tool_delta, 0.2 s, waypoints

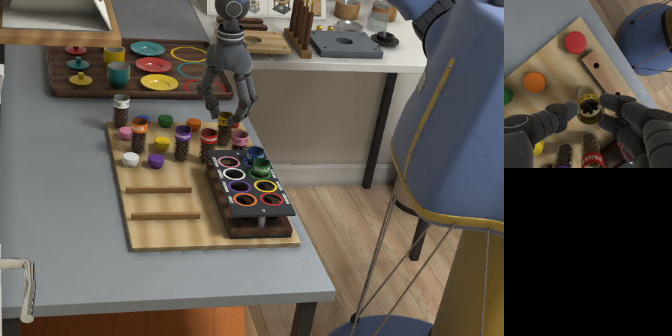R 53 864 1764, 6 100 -3, 89 -7 -45, 26, tips 0 -24 176, 15 24 177, -15 23 178. Base. Camera 960, 7 49 87, 99 -13 0

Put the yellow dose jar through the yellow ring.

R499501482500500500485t500513496i500491498m500489497 B500500500
